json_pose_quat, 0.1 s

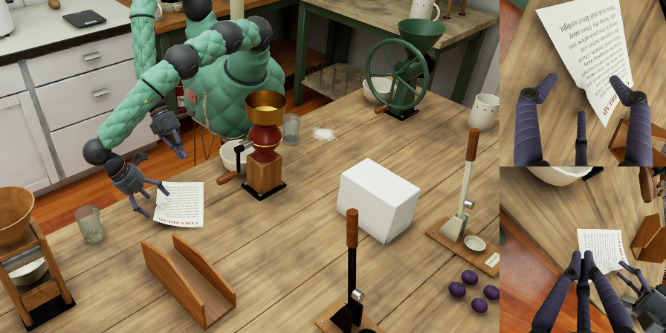R 418 270 82, -4 71 -70, -2 70 71, 7. L 581 355 28, -46 27 -85, -74 42 53, 87. Camera 978 1318 958, -49 -61 -62, -78 63 0
{"right": {"position": [0.418, 0.270, 0.082], "rotation": [0.013, 0.017, -0.922, -0.385], "gripper": 0.007}, "left": {"position": [0.581, 0.355, 0.028], "rotation": [0.135, 0.483, -0.831, -0.238], "gripper": 0.087}}

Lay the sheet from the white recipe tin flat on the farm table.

{"right": {"position": [0.412, 0.288, 0.062], "rotation": [0.007, 0.019, -0.906, -0.423], "gripper": 0.008}, "left": {"rotation": [0.136, 0.483, -0.831, -0.238]}}
